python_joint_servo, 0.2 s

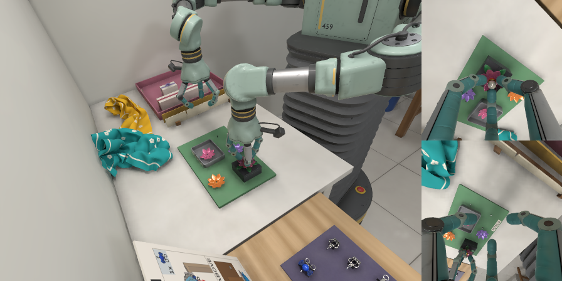R joints 101 42 -104 97 -113 98 37, 520 -234 149, 0 0 -100, -98 22 0, 57, tips 0 -36 138, 32 18 138, -31 19 138. L joints 86 7 -96 71 -122 99 85, 560 -1 71, 0 0 -100, 62 79 0, 22, tips 0 18 146, 17 -9 147, -17 -9 147. Torso joints 355. Base. Camera 902 329 562, -43 -62 -65, -74 66 -14
right.servo_j([1.755, 0.731, -1.823, 1.700, -1.974, 1.709, 0.639])
right.gripper.move(0.057)
right.move_thumb(0.000, -0.036, 0.138)
right.move_index(0.032, 0.018, 0.138)
right.move_middle(-0.031, 0.019, 0.138)
left.servo_j([1.496, 0.126, -1.679, 1.233, -2.137, 1.722, 1.491])
left.gripper.move(0.022)
left.move_thumb(0.000, 0.018, 0.146)
left.move_index(0.017, -0.009, 0.147)
left.move_middle(-0.017, -0.009, 0.147)
torso.move(0.355)
base.move(0.000, 0.000, 0.000)

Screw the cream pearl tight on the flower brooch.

right.move_middle(-0.031, 0.018, 0.138)
left.servo_j([1.456, 0.131, -1.608, 1.237, -2.223, 1.782, 2.065])
left.move_index(0.017, -0.009, 0.146)
